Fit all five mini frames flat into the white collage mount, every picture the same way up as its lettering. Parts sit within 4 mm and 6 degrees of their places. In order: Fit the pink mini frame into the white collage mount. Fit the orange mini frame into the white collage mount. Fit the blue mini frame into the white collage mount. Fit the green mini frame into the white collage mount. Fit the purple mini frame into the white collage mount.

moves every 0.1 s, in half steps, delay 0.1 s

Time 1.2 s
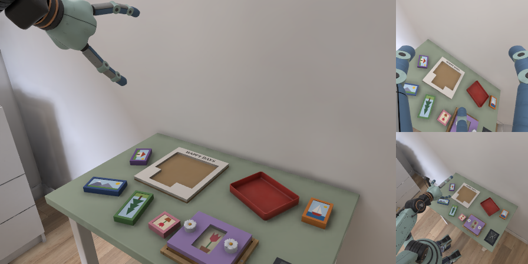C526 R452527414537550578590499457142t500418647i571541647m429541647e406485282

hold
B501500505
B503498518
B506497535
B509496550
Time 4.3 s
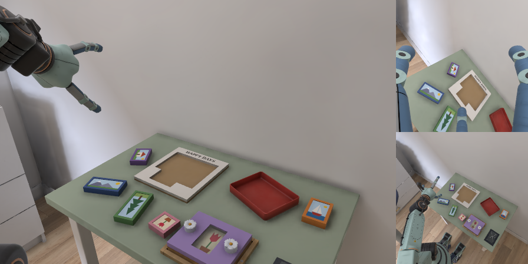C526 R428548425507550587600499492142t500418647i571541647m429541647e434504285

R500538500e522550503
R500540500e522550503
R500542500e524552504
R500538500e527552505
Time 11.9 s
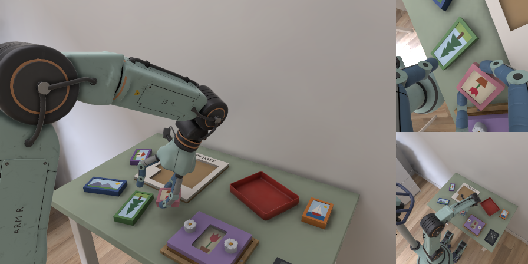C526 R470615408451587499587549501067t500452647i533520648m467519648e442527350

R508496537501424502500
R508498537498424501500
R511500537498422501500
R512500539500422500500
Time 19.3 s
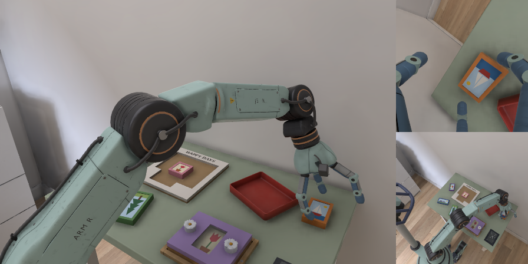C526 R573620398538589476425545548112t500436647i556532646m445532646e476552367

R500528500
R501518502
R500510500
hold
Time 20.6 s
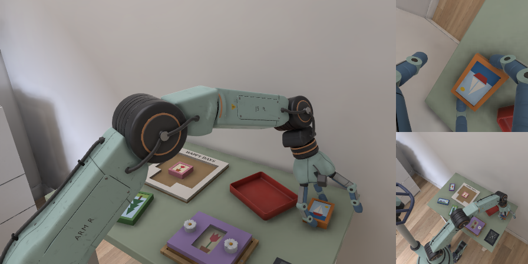C526 R573625398538589476425545548099t500436647i548526647m452526647e477553367

Ri487499500m513499500
Ri486501500m514501500
hold
hold
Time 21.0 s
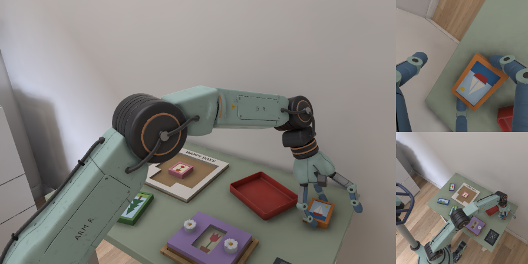C526 R573625398538589476425545548099t500436647i547527647m453526648e477553367

hold
R500482500
R498458501
R496424501
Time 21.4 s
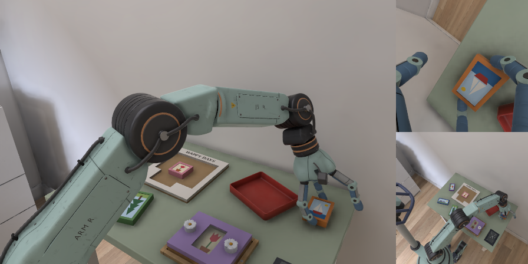C526 R573624398538589476425545548099t500436647i547528648m453527648e477553367

R491396505
R476382511497502500500
R458388521
R429418536500502500500
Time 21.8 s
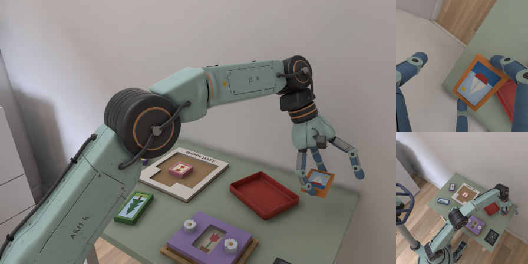C526 R570603399538589475425545548099t500436647i547528648m453527648e474550366

R405454547
R391480555500502500500
R386494559498502501500
R385500557
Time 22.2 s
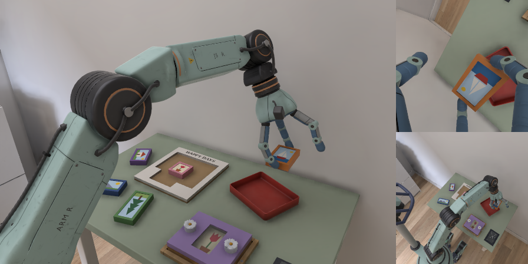C526 R548591411538589475426546549099t500436647i547528648m453527648e463542366

R385502557500502503500
R385502557501504502500
R386502559
R386502559
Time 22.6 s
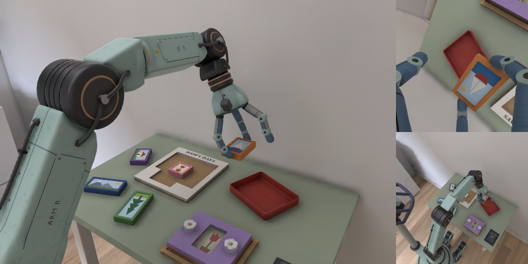C526 R526591421538589474427546550099t500436647i547528648m453527648e451537367

R386508556500502503500
R398536552
R417570543
R447596529501502502500
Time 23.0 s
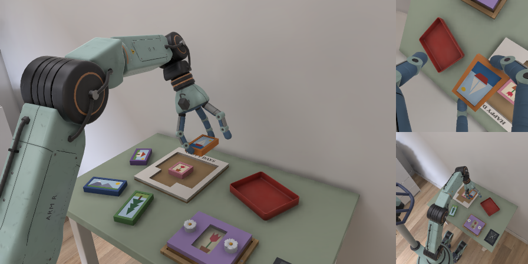C526 R500596434537589473427546551099t500436647i547528648m453527648e445536370

R471606515501502502500
R489582506
R498550501
R500524500
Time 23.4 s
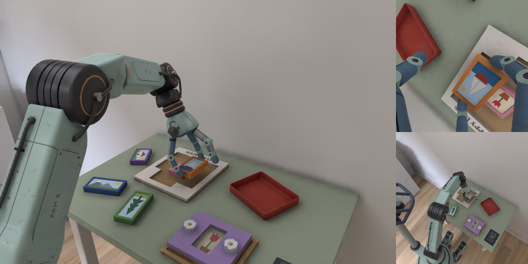C526 R494615437537589473427546551099t500436647i547528648m453527648e444539374

R500512500
hold
hold
hold
R502502499
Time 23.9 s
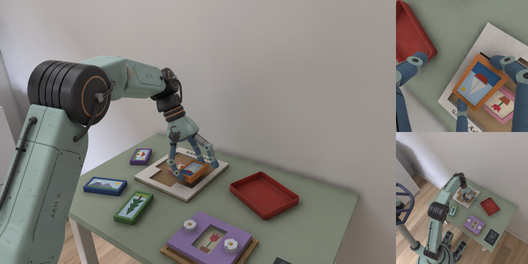C526 R494618437536589473427545552099t500436647i547528648m453527648e444539374

R502504499502500499500
R502508499
R500510500
R500512500
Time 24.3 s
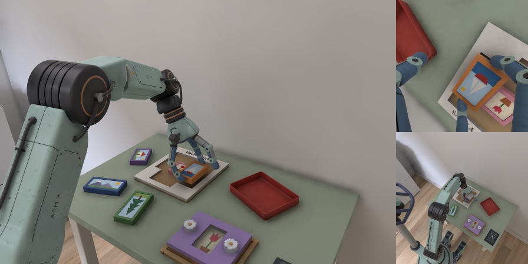C526 R494619437537589474427545552099t500436647i547528648m453527648e444539374

R500510500
R500510500
R498512501
R500510500
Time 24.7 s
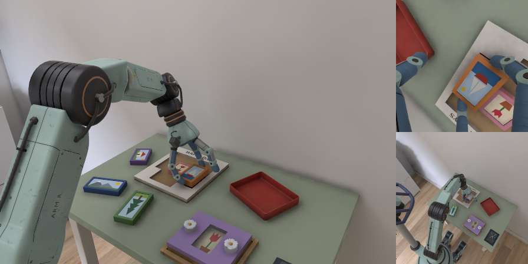C526 R494621437537589474427545552099t500436647i547528648m453527648e444539375

R500506497
R500504497
hold
hold
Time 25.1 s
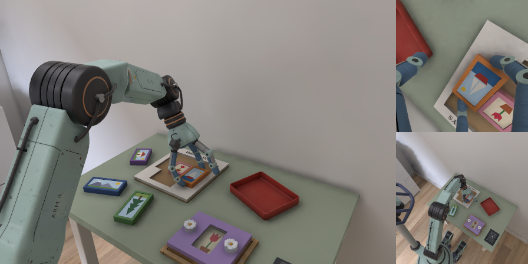C526 R494623437537589474427545552099t500436647i547528648m453528648e445540375

Ri493499500m507499500
R500502500i500501500m501500500
Rt500498500i502501500m498501500
Rt500495500i504503500m497502500
R499498498t500491500i511507500m490506500
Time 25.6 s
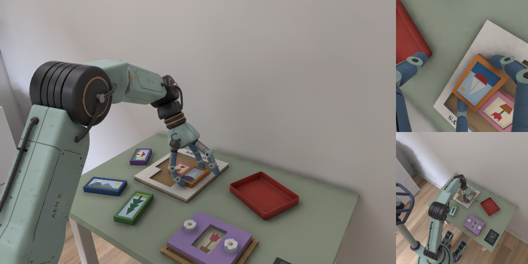C526 R494623437536589474427545552101t500435647i548527648m451528648e445540375

R499490498t500485500i525515498m478513498
R500478500i527516496m482511499
R496466501503502498500i516510497m489506499
R474452503512512493500i502501499
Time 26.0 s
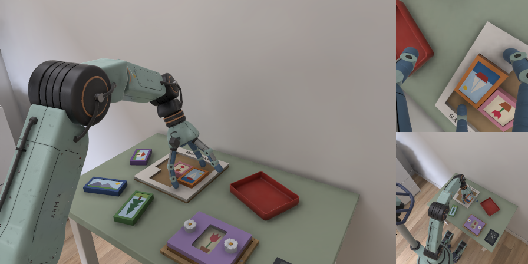C526 R494620437537589474427545552142t500421647i569540647m433539647e444539374

R450448504524526486500t500501500i496498502
R434468506536538482500m501500500
R428494508544546481500i498499501
R427504511549550485500
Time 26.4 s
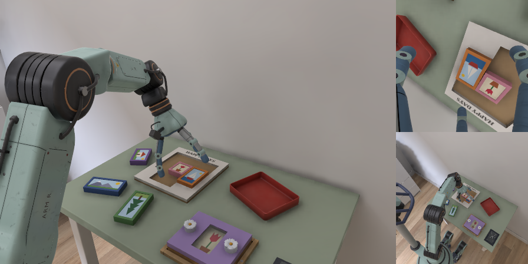C526 R485611438541589482442541571142t500420647i571541647m430540647e439533367

R427502511550550489500i499499500
R430500512552550495500
R430496512554550501500
R433492509553548506500
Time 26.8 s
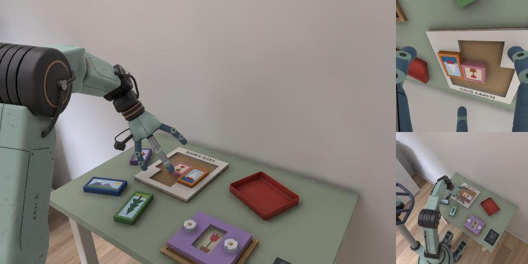C526 R469612441546589499477513597142t500420647i569540647m431540647e435529358

R435490508551548510500
R437488507551550516500
R437486504549550523500
R437484501548550529500
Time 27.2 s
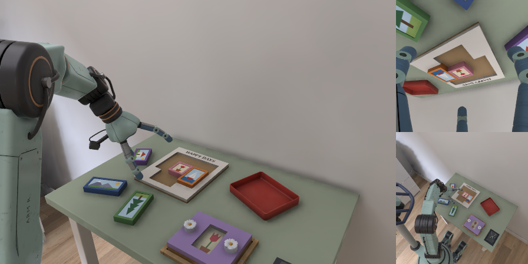C526 R454609443543589518514474596142t500420647i569540647m431540647e433525350

R440484499545550531500
R445484498541550536500
R446486496536548540500
R449494494532548544500
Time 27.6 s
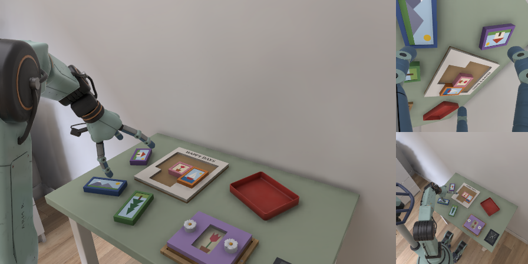C526 R441606444532589534555454569142t500420647i569540647m431540647e434523340

R451506493529548546500
R461532492523544546500
R471554492515538539500
R483552495509524524500
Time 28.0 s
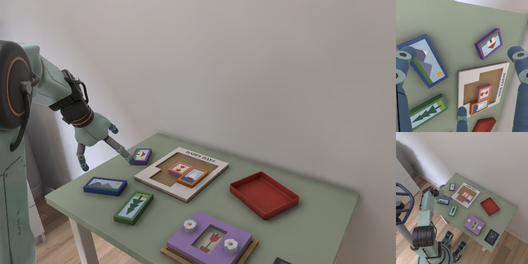C526 R430608442516588544588467535142t500420647i569540647m431540647e435522334

R493538498504510512500
R500522500
R500512500
hold
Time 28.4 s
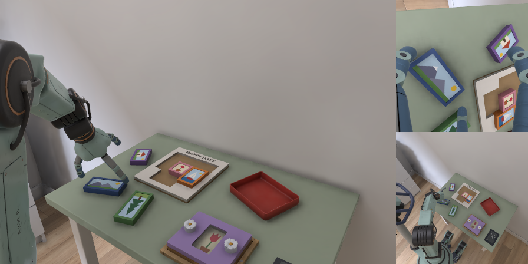C526 R428616442511588546595477523142t500420647i569540647m431540647e435523336

hold
hold
R501504502
R500512503
R500522503
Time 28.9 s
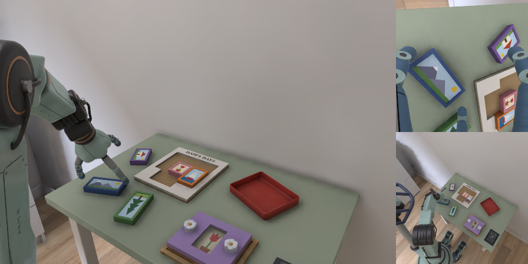C526 R428617442511588546594477523142t500420647i569540647m431540647e434523336

R500530500
R502526499
R500516500
R500508500
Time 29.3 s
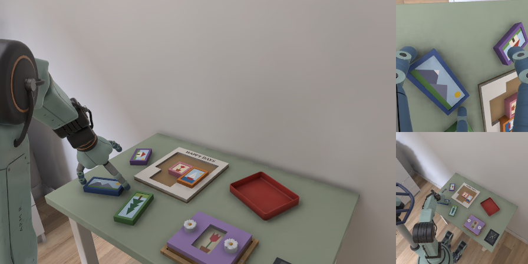C526 R428623442511588546594477523142t500420647i569540647m431540647e434523339

hold
hold
hold
Rt500497498m501499499
hold
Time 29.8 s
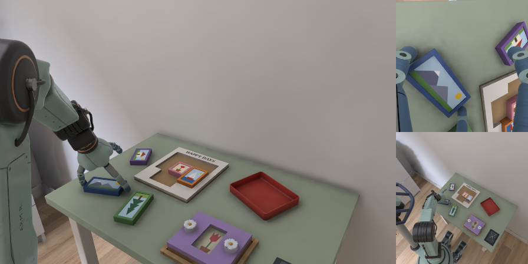C526 R428624442511588546594477523142t500420647i569540647m431540647e434523340

Rt500498499m501499500
Rt500501500m503498501
Rm504498501
Rm503498500
Rt500502500m502498500
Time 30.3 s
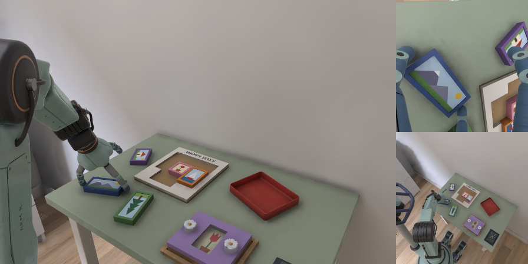C526 R428624442511588546594477523142t500419646i569540647m434538647e434523340

Rm502498500
Rt500502500m503498500
Rt500503501
Rt500503501m503499500
Rt500503501m503498500
Rt500502500m503498500
Rt500502500m503498500
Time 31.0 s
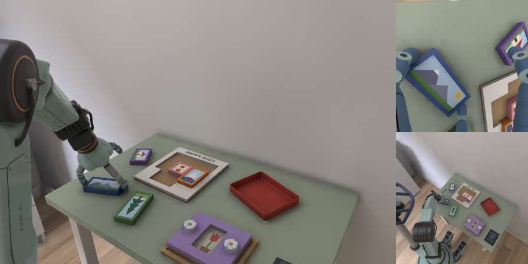C526 R428624442511588546594477523134t500424647i569540647m440535647e434523340

Rt500500499m503498500
Rm504498500
hold
Rt500503500m504497500
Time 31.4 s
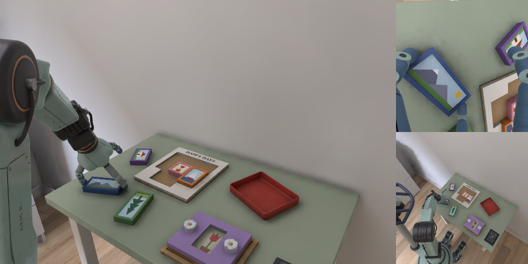C526 R428624442511588546594477523133t500423645i569540647m443534647e434523340

Rm504496500
hold
hold
R500498500
R500486500
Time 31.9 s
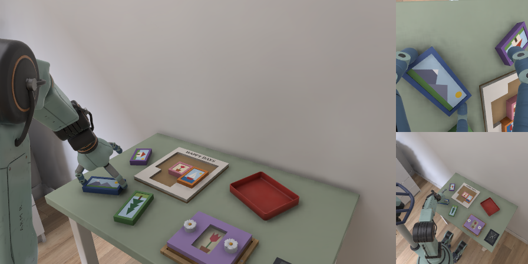C526 R428624442511588546594477523132t500423645i569540647m444533646e434523340

R504470502
R529456511500504500500
R560450519498508501500
R588462528498514501500
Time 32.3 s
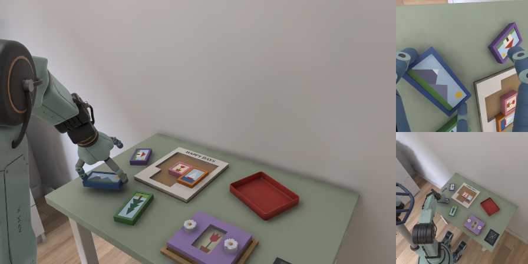C526 R430618443511588546595477522132t500423645i569540647m444533646e434523337

R603478534500518500500
R612492536500520500500
R612498536500520500500
R614500535499522498500
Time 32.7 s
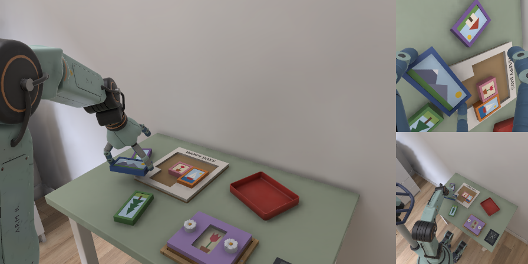C526 R451612450515589544597478511132t500423645i569540647m444533646e434523342

R611500535499522498500
R612500536500522500500
R615502537500522500500
R608506534499518498500
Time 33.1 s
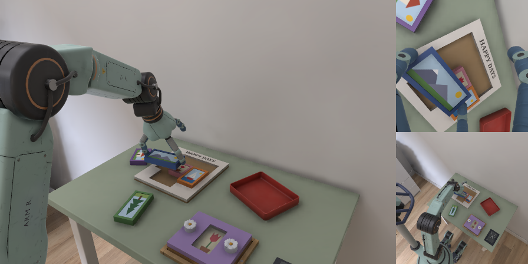C526 R476612458521589540598479495132t500423645i569540647m444533646e438527354

R599510532499516498500
R567516521502510499500
R537518512502504499500
R515512506
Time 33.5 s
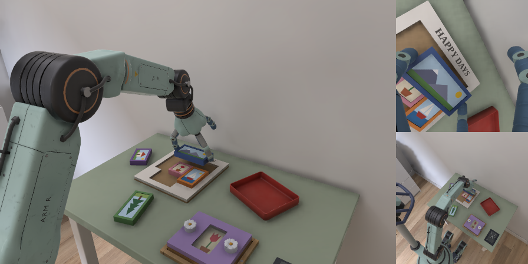C526 R497615464525590537597479485132t500423645i569540647m444533646e445534365

R507508502
hold
hold
hold
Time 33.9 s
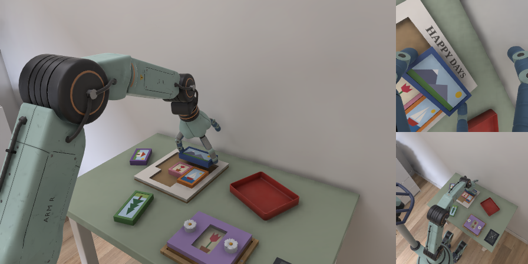C526 R499616465526589537596479484132t500423645i569540647m444533646e446535367

R500502500500502500500
R503504498498504501500
R505506496497504500500
R503506498
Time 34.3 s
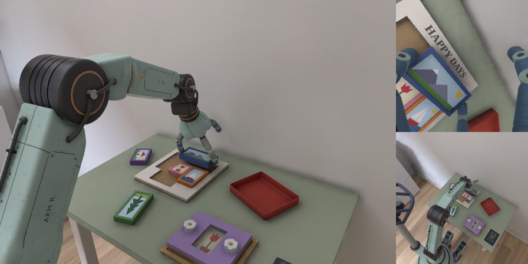C526 R499617464526590536596479483132t500423645i569540647m444533646e446535367

R500506500
R500508500
R500510500
R499512498
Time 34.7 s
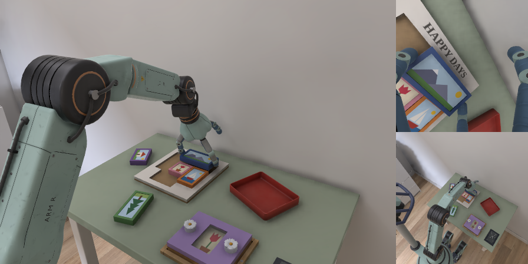C526 R500619464527590535596478482132t500423645i569540647m444533646e446536367

R499512498
R499510498
R500510500
R500508500
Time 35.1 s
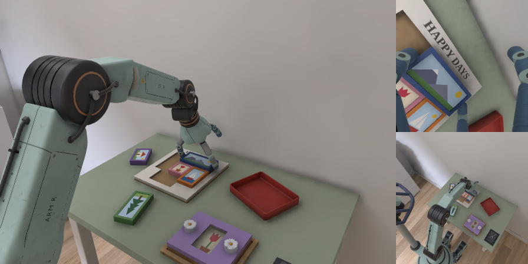C526 R499621464527590535596478482132t500423645i569540647m444533646e446536368

R502508499
hold
Rm501498500
Rm501497501
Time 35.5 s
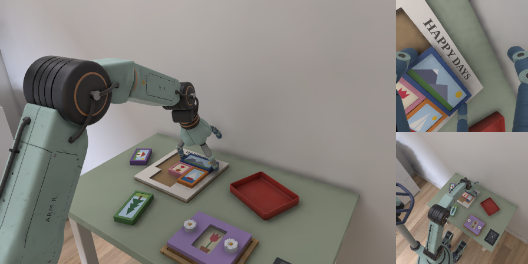C526 R500622464527590535596478482132t500423645i569540647m445533646e447536368

Rm501495501
Rt500502501m501496501
Rt500501500m500499500
R500504500t500499500i501501500m499501500
R500502500501500502500t500497500m497502500
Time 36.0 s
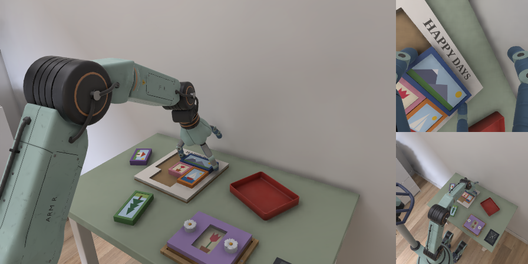C526 R500622464527590535596478482132t500423645i569540647m444533647e447536368

Rt500495500m493503500
R503498500t500494501m481509499
R502492499t500497502m479509498
R499480498t500500502m482508497
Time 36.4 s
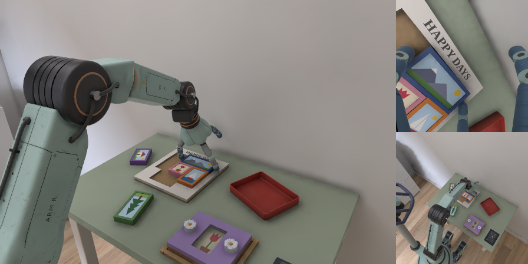C526 R500622464527590535596478482141t500417645i570541647m439537647e447536368

R491468492501500502500t500502501i501500500m496501499
R463468466505500509500m504498502
R437474440510500520500t500501500m506497502
R424480425512500531500m504498501
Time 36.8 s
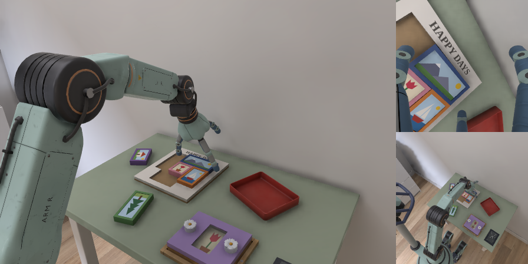C526 R496617461524590536597481482142t500418647i571541647m425543645e444533363

R418486422508500539500
R418486422502500544500
R418486422495500545500
R417488420489500544500
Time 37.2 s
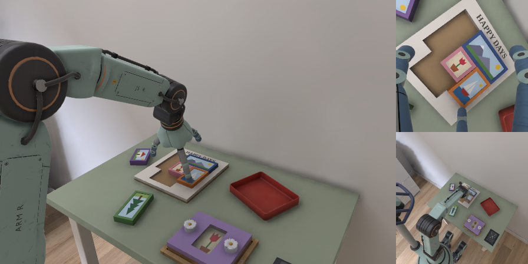C526 R479613444501591542598508481142t500418647i571541647m429541647e437525347

R417490420482500542500
R417492423473500537500
R416498426466500532500
R420512431467500523500
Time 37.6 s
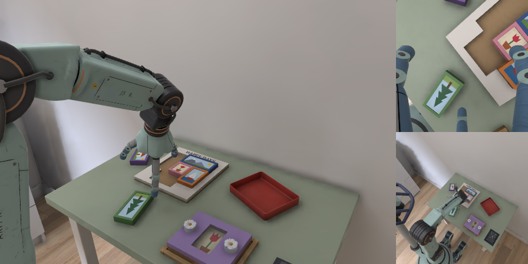C526 R460611427474591531592533478142t500418647i571541647m429541647e432523339

R432524439472500517500
R458530462482498509500
R480528485
R493518495
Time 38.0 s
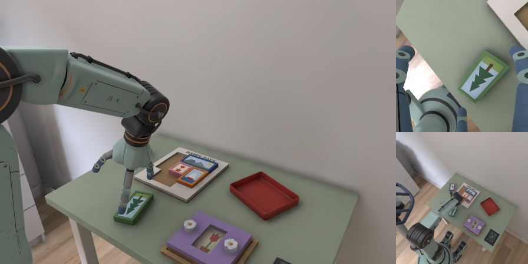C526 R446615414463592514587540471142t500418647i571541647m429541647e430522336

R498508497
hold
R500502500
hold
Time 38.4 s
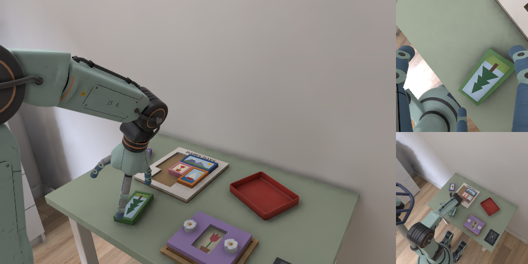C526 R445617413463592513587540471142t500418647i571541647m429541647e430522336

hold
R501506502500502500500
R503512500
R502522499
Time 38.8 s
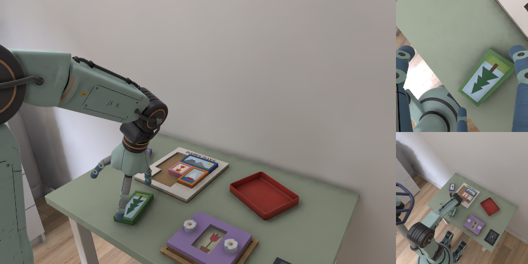C526 R445618413463592513587540470142t500418647i571541647m429541647e430522336

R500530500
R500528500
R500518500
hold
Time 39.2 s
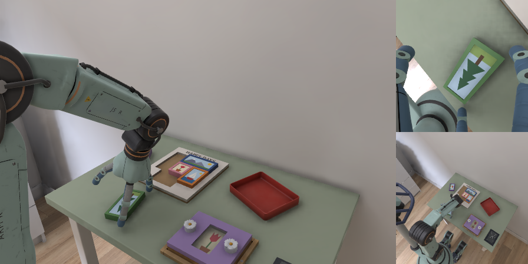C526 R445623413463592513587540470142t500418647i571541647m429541647e432523339

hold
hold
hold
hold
